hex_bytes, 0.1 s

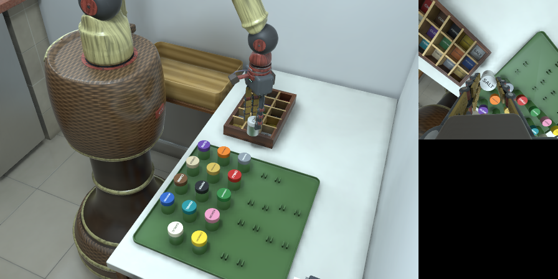R 147 823 1025, -1 100 -1, 35 -1 -94, 39. Camera 1702, 0 66 75, 100 0 0

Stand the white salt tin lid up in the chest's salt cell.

8EB7848427FA7FB800BAB
